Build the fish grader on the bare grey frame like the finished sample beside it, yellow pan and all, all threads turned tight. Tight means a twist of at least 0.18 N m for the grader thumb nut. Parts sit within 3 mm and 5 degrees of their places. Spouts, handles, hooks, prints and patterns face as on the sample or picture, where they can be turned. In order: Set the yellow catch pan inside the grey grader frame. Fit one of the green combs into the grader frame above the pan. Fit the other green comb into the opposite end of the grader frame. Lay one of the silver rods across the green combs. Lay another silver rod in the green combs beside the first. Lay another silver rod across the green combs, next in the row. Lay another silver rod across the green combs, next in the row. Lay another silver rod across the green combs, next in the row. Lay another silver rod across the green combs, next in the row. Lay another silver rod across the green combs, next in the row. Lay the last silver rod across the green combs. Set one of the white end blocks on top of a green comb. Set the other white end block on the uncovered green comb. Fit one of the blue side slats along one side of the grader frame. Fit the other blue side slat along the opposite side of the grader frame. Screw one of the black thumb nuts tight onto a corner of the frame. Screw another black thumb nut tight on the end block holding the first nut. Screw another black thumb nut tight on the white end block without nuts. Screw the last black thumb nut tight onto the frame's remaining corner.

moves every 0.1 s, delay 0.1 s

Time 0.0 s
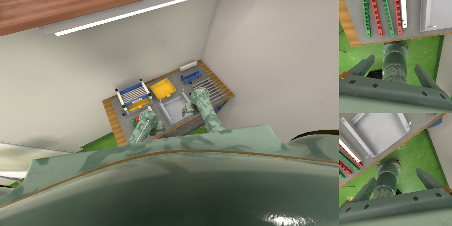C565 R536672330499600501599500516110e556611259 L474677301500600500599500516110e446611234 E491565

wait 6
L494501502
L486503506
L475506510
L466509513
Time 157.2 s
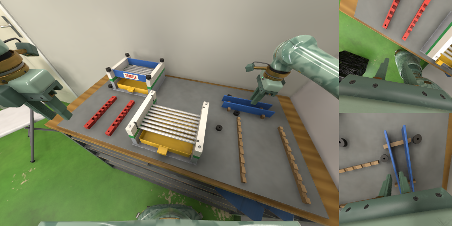C550 R594591345500600502530498595021e620547277 L424560299501600502600499500036e367519254 E500550

hold
R500507500
R500516500
R500523500
R500525500
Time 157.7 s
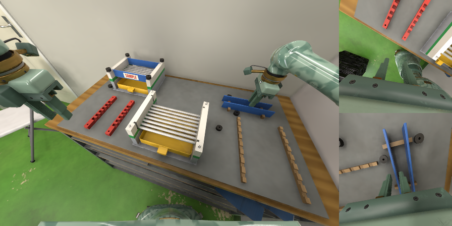C550 R594597345500600502530498595021e620550277 L424560299501600502600499500036e367519254 E500550

R500521499
R500514499
R500506499
hold
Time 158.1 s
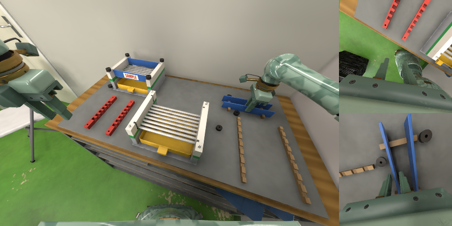C550 R594604345500600502530498595021e620553276 L424560299501600502600499500036e367519254 E500550

R500499500
R500499500501499500479
hold
R500500499500500500500
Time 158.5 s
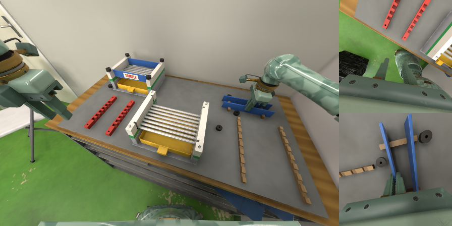C550 R594604345500600503529497596005e620553276 L424560299501600502600499500036e367519254 E500550

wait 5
R500500500
hold
hold
R500492500
R500482500
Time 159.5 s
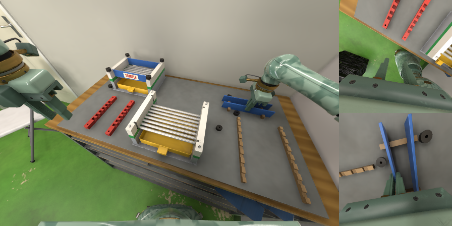C550 R594603345500600503530497595005e620553276 L424560299501600502600499500036e367519254 E500550

R500469500
R499461499
R494458498
R486461498
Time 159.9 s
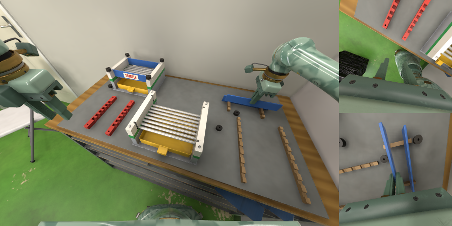C550 R593588345500600503530497595005e620546277 L424560299501600502600499500036e367519254 E500550

R472469497499500500500
R458478495
R451484494
R449486494
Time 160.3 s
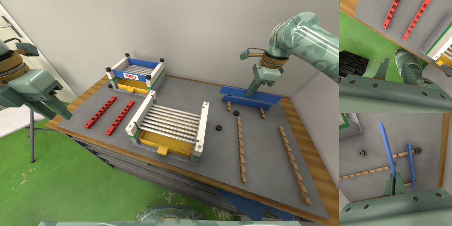C550 R577577343501600502530497595005e616540283 L424561299501600502600499500036e367519254 E500550

R448486494e480491519
R448486494499500501500e477491520
R449487494
R449487494
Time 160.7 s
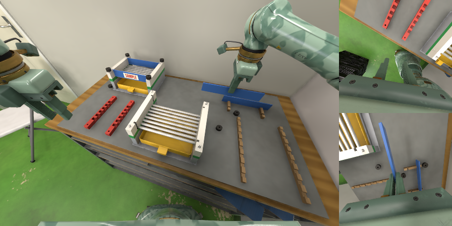C550 R555572340500600501530499595005e606535292 L424561299501600502600499500036e367519254 E500550

R448486493
R448486493
R449486494
R449486494
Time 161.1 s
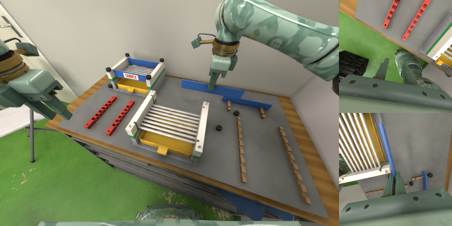C550 R532566338500600501530499595005e592528299 L424560299501600502600499500036e367519254 E500550

R449486494e461489513
R451487494499500501500
R458491495
R467497496
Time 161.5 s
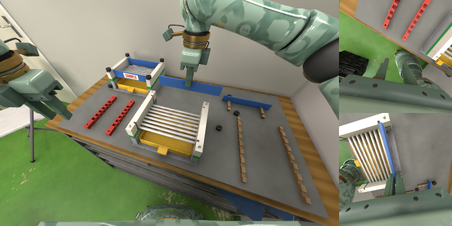C550 R511561335500600500530500595005e575523304 L424561299501600502600499500036e367519254 E500550

R480510497
R491521498
R498523499
R500517500
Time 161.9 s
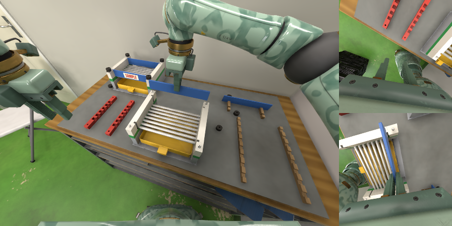C550 R506568334500600500530500595005e571527305 L424561299501600502600499500036e367519254 E500550

R500508500
R500502499
hold
hold
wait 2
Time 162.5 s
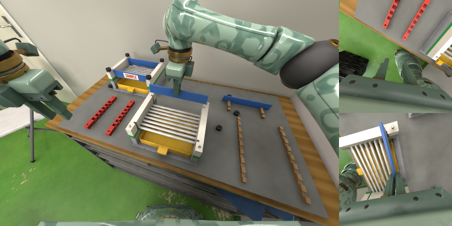C550 R506570335500600500530500595005e571529305 L424561299501600502600499500036e367519254 E500550

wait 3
R501505499
R501510499
R500510499
R500508499
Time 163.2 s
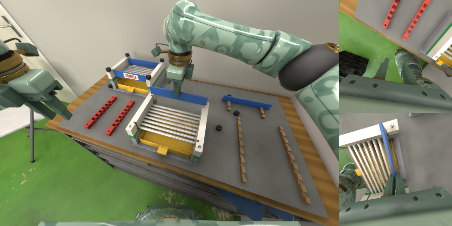C550 R506574334500600500530500595005e571531306 L424561299501600502600499500036e367519254 E500550

R500506499
R500504500
R500502500
hold
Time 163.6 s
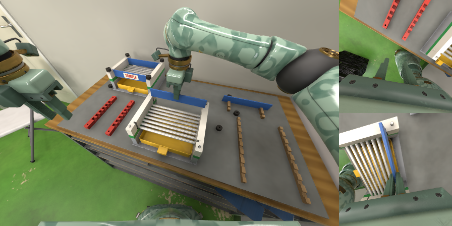C550 R506576335500600500530500595005e571532306 L424561299501600502600499500036e367519254 E500550

hold
R500506499
R500513499e500513501
R500516499
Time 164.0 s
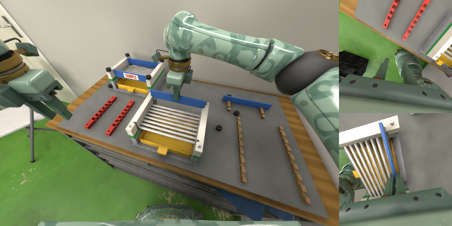C550 R506579334500600500530500595005e572535306 L424560299501600502600499500036e367519254 E500550

R500516500
R501513499
R500509499
hold
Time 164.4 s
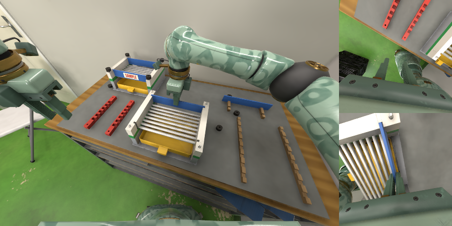C550 R506585334500600500530500595005e572539306 L424560299501600502600499500036e367519254 E500550

hold
hold
R501500499500501500515
hold
hold
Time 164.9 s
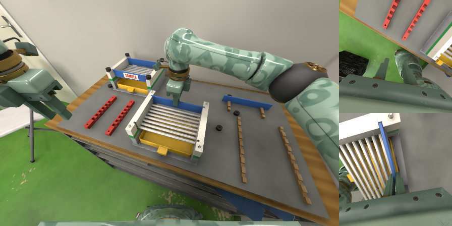C550 R506585334500600500531500595020e572539306 L424560299501600502600499500036e367519254 E500550

R500499500
R500494500
R500486500
R504476500
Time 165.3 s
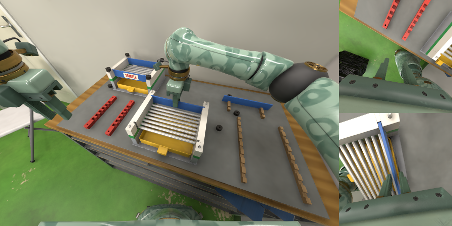C550 R506583334500600500531500595020e572537306 L424560299501600502600499500036e367519254 E500550

R511467501
R523470505
R537484509
R548497511500499500500
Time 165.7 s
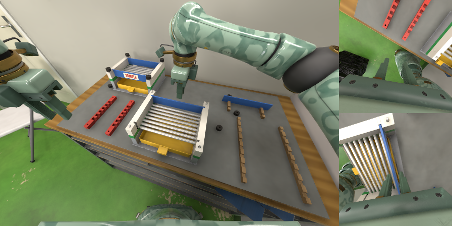C550 R513572336499600500531500595020e579530304 L424560299501600502600499500036e367519254 E500550

R552505511e536512489
R553509511500500499500
R553510512
R553509512501500499500
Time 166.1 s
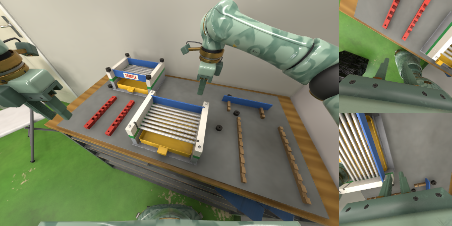C550 R535574342500600500530500595020e594535299 L424560299501600502600499500036e367520254 E500550

R554509512
R554509512
R553509512
R553510512
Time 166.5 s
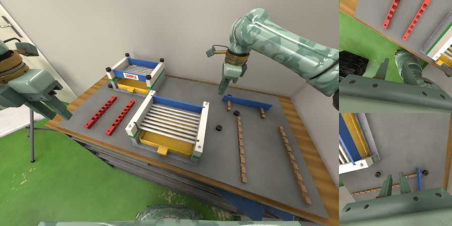C550 R559578347500600501530499595020e605540292 L424560299501600502600499500036e367519254 E500550

R553509512501500500500e516513487
R553509512
R553509512
R549510511501500499500
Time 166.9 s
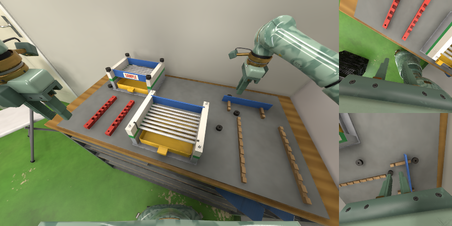C550 R582582353499600502530499595020e611544287 L424560299501600502600499500036e367519254 E500550

R541511509
R529513506
R514514503
R504512501
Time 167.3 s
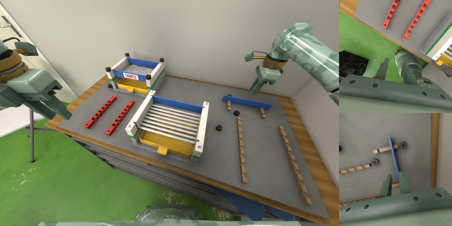C550 R598588356500600502530498595020e612547285 L424560299501600502600499500036e367519254 E500550

hold
R499501500
hold
hold
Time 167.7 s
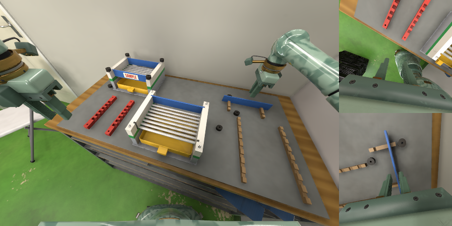C550 R598590357500600502530498595020e612548285 L424560299501600502600499500036e367519254 E500550

hold
R500507500
R500516500
R500523500
R500525500
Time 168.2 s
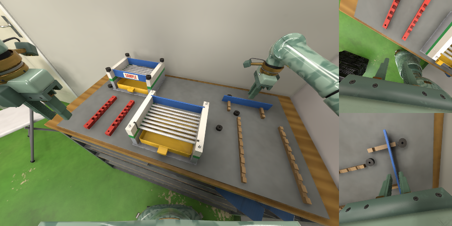C550 R598595357500600502530498595020e612551285 L424560299501600502600499500036e367519254 E500550

R500521499
R500514499
R500506499
hold
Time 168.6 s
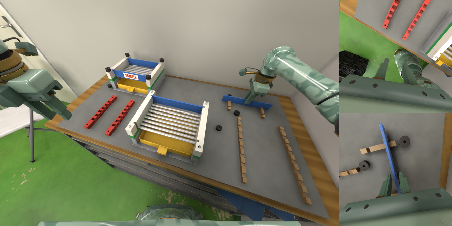C550 R598603357500600502530498595020e612554284 L424560299501600502600499500036e367519254 E500550

hold
R500499500500500500480
hold
hold
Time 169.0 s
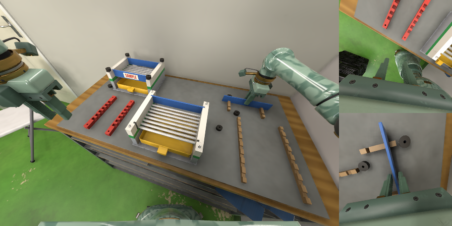C550 R598603357500600502530498595005e612554285 L424560299501600502600499500036e367519254 E500550

hold
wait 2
R500490500
R500479500
R500467500
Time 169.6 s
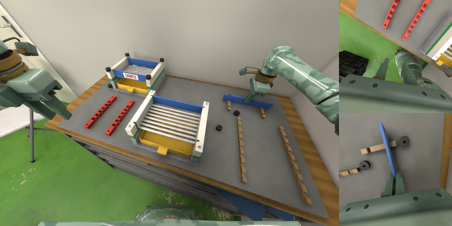C550 R598599357500600502530498595005e612552285 L424560299501600502600499500036e367519254 E500550

R499459499
R499454498
R497454497
R489455494
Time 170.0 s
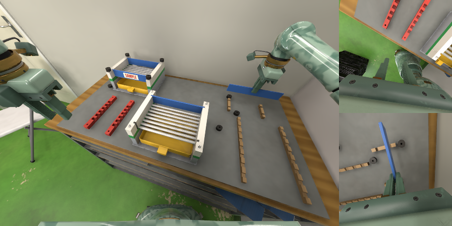C550 R597580356500600503530497595005e612543286 L424560299501600502600499500036e367519254 E500550

R480458489
R470466483
R462476478
R455486474
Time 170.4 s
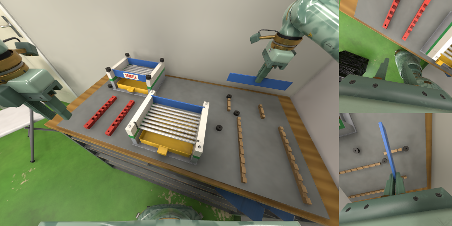C550 R585566350501600503530497595005e613534285 L424560299501600502600499500036e367519254 E500550

R451492473
R450496472499500501500
R450497472
R450497472
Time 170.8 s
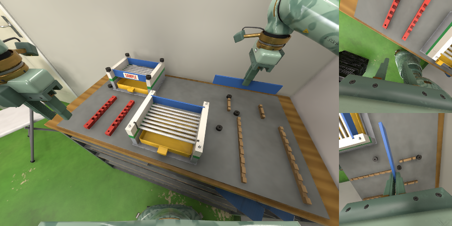C550 R564563338501600503530497595005e612530286 L424560299501600502600499500036e367519254 E500550

R450496472499500501500
R449496472
R449497472e478491515
R449497472499500501500e475492516
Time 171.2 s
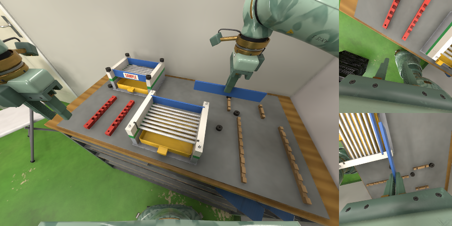C550 R543562326501600502530498595005e605525291 L424560299501600502600499500036e367519254 E500550

R450497472
R450497472
R450496472
R450496472499500501500
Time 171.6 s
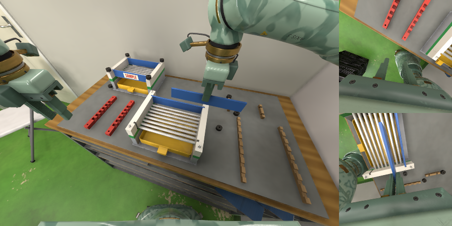C550 R522561314501600502530498595005e591519298 L424561299501600502600499500036e367519254 E500550

R450497472e458490513
R450497472
R453500474
R463511480
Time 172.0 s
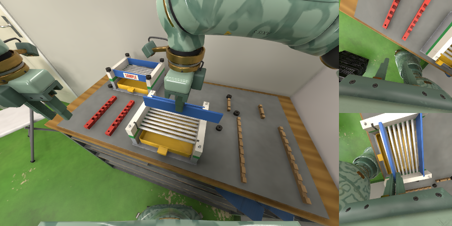C550 R501560302501600501530499595005e573514302 L424560299501600502600499500036e367519254 E500550

R475522486
R488524493
R496520498
R499511499
